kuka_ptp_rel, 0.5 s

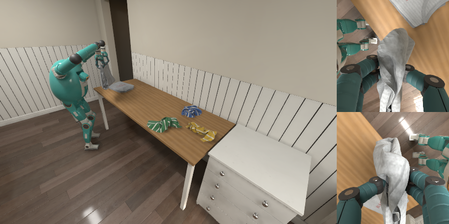R joints 119 55 -71 93 119 -105 -112, 404 -102 1218, 0 0 -100, -100 -2 0, 5, tips 0 -12 144, 12 11 145, -12 10 145. L joints 125 55 -78 92 -57 100 69, 401 90 1220, 0 -2 -100, 100 2 0, 3, tips 0 8 143, 12 -12 146, -12 -11 146. Torso joints 486. Base. Camera 960 -1807 1666, 12 84 -52, 99 -11 5

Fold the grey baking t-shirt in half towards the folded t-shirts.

R: PTP_REL {A1 -0.04, A2 -0.01, A3 -0.02, A4 -0.08, A5 -0.03, A6 0.00, A7 -0.09}
R: GRIP(0.0)
L: PTP_REL {A1 -0.02, A2 -0.08, A3 -0.03, A4 -0.12, A5 -0.03, A6 0.01, A7 -0.06}
L: GRIP(0.0)
SET_base({forward 74.3, left -83.0, turn_left 2.53})
